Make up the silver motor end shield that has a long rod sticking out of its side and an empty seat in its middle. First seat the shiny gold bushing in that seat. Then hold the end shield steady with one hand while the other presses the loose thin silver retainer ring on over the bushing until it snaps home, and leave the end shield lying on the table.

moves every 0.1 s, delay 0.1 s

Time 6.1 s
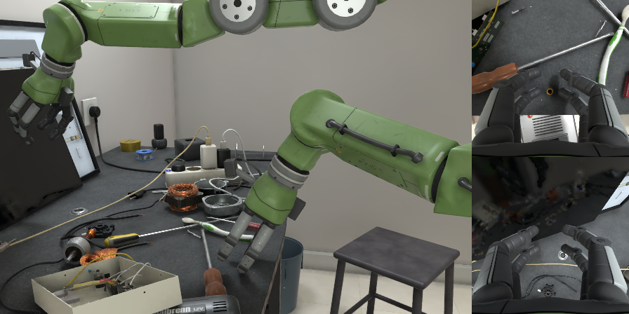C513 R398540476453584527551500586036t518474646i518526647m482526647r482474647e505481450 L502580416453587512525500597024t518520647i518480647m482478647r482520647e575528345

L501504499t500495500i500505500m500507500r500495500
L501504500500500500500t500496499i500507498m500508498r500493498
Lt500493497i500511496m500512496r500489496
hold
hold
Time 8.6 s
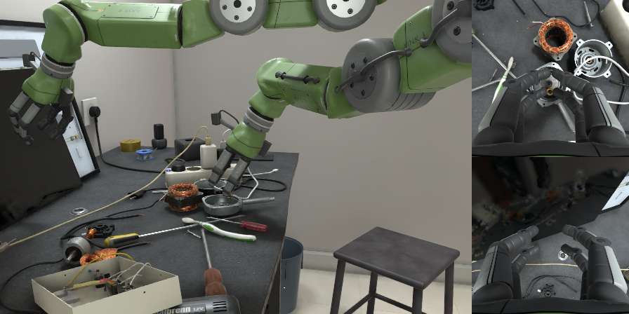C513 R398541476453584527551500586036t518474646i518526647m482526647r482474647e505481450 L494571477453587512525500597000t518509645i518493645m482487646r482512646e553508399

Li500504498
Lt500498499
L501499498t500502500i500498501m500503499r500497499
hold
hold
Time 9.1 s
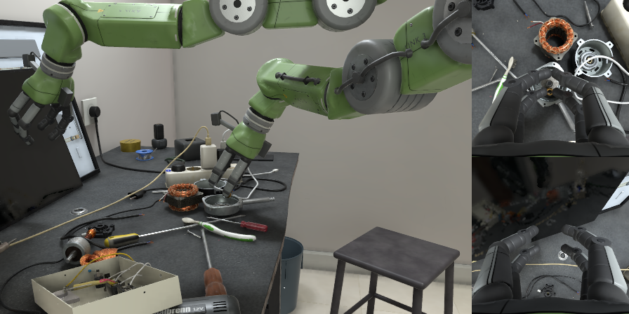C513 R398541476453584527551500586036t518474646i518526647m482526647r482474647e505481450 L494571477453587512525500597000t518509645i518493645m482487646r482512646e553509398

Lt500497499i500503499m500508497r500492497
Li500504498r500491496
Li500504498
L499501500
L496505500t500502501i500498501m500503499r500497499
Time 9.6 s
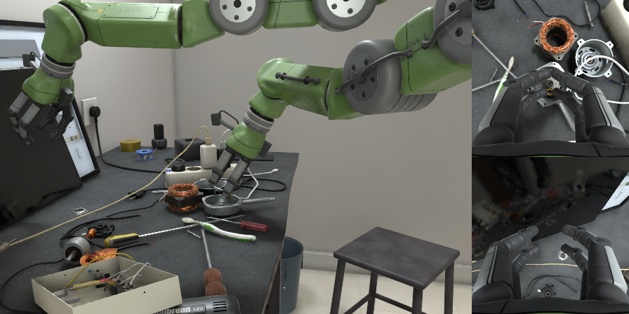C513 R398541476453584527551500586036t518474646i518526647m482526647r482474647e505481450 L494571477453587512525500597000t518508645i518494644m482488646r482511646e553508398

L493508500
L493509501
L495508501t500497499i500503499m500508497r500492497
L499507499i500504498r500491497
L501506499i500504498
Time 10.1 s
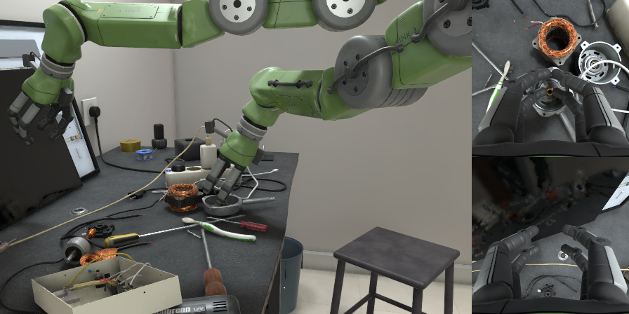C513 R398541476453584527551500586036t518474646i518526647m482526647r482474647e505481450 L490576478453587512525500597000t518508645i518494644m482488646r482511646e551507400

L501504499t500498499
L501501499t500499499i500502499m500507497r500493497
Lt500504501i500496501m500502499r500499499
L501500499t500509501i500489502m500496500r500505500
Lt500510502i500488503m500494501r500507501
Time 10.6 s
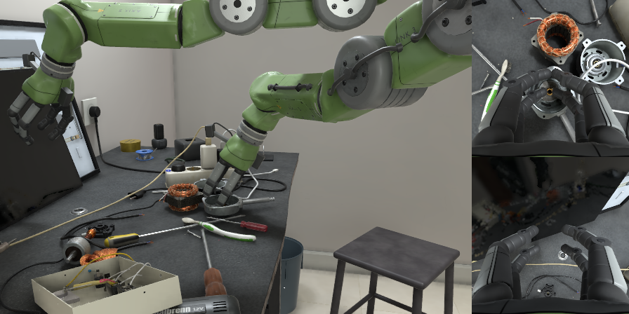C513 R398541476453584527551500586036t518474646i518526647m482526647r482474647e505481450 L491577478453587512525500597005t518511645i518491645m482487646r482512646e551507401

Li500491502m500494501r500508501
Li500495501m500494501r500508501
Lm500495501
Lr500506501
Lm500495501r500506501
hold
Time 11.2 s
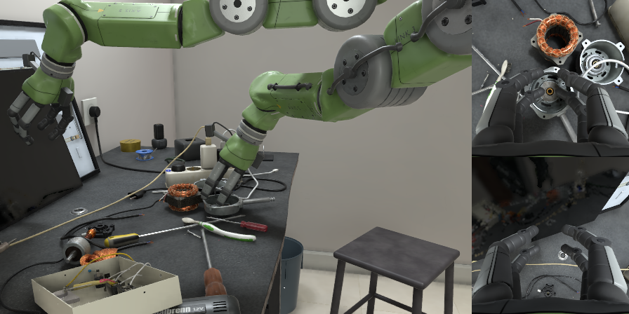C513 R398541476453584527551500586036t518474646i518526647m482526647r482474647e505481450 L490577478453587512525500597022t518518647i518481647m482483646r482518646e551507401

hold
L505492498t500504500i500496500m500490501r500510501
R502500499 L510484497502498501500m500489500r500511501
R507507500 L516483498505494504500m500494500r500506500
R513517501 L520490497508489506500m500501500r500499500
R518528504 L520495498510487506500t500501500r500496500
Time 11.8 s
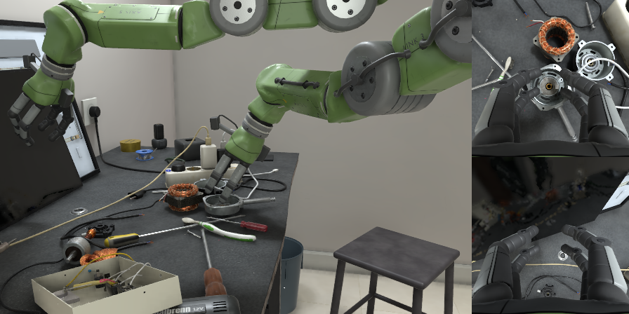C513 R400543476453584527551500586036t518474646i518526647m482526647r482474647e507485450 L495572478449585514519496598029t518522647i518478647m482473647r482527647e556511397

R521535505 L519498498511488506500m500503500
R521539505 L518500499511488506500
R520540505 L517501498511488506500
R518540504 L516501498511488506500
R515538503 L516501498511489506500
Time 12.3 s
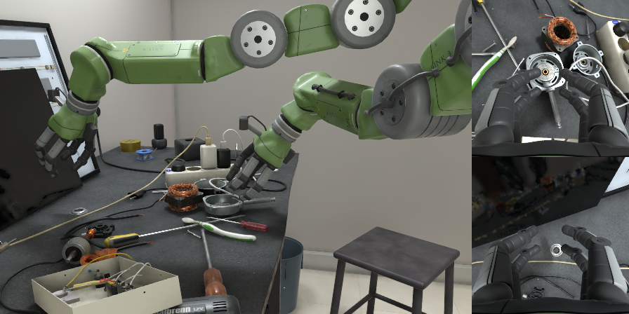C513 R410563479453584527551500586036t518474646i518526647m482526647r482474647e515499451 L504571477437576517498477597030t518523647i518477647m482476647r482523647e564518392

R509530501 L517501498512489506500
R504521500 L517502498513489505500
R501510499 L518502498513490505500
L518502498513491506500
R502499499 L519502498512491505500
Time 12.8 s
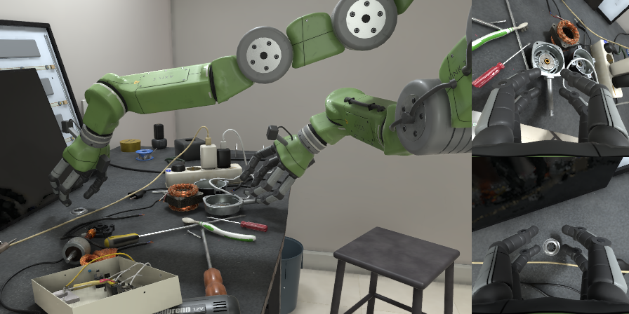C513 R412575480453584527551500586036t518474646i518526647m482526647r482474647e516502452 L513572477426565519483454587030t518523647i518477647m482476647r482523647e571522389

L518501498511492504500
L512500498507495503500
hold
hold
hold
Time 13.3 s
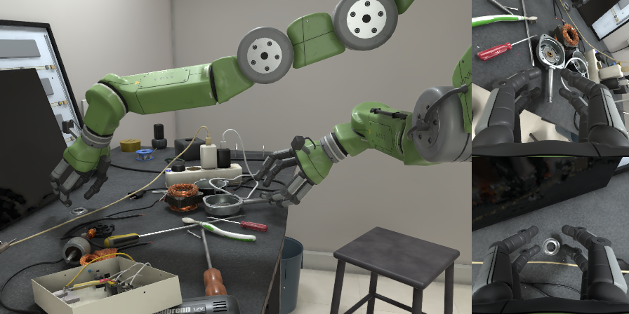C513 R413575480453584527551500586036t518474646i518526647m482526647r482474647e516502452 L518573477421558520478442579030t518523647i518477647m482476647r482523647e573523388

R501503499
R501507500
R501509500
R500508500
R500506500
